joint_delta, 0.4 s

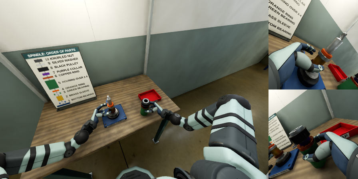R joints 104 56 7 115 -64 6 -21, 476 -197 75, 27 95 -17, 96 -28 0, 51, tips 12 6 105, 19 70 105, 5 71 105, -8 36 47. L joints 79 48 49 114 -52 20 -27, 513 59 101, 27 -96 -3, -96 -27 0, 53, tips 13 -6 105, 20 -71 106, 5 -72 105, -8 -34 55. Torso joints 715. Base. Camera 136 -23 603, 70 -19 -69, -26 -97 0

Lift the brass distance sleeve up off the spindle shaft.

R459497520479474492499485t507538490i500481497m500481495r500500500 L494466511486499525501499t500499500i499499500m500500500r500500500 B500500500
